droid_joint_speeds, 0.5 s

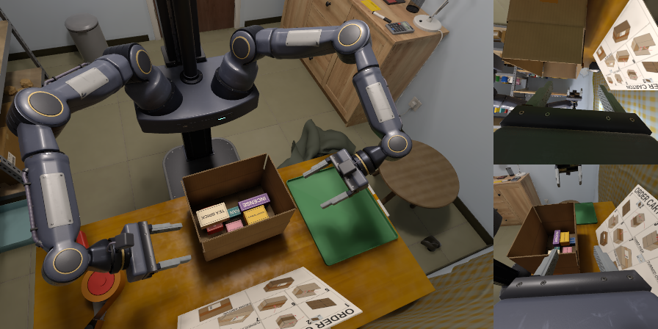R joints 26 61 31 48 12 83 78, 626 -175 286, -3 87 -50, 100 3 0, 70. L joints 33 56 33 59 13 77 77, 601 202 286, 3 -87 -50, 100 3 0, 88. Torso joints 565. Base. Camera 822 -126 918, -47 23 -85, 34 94 7

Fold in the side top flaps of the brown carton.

[0.00, 0.00, 0.01, -0.01, -0.01, 0.00, 0.01, 0.37, 0.00, 0.00, 0.00, 0.00, 0.00, 0.00, 0.00, 0.20, -0.052, 0.000, 0.000, 0.000]
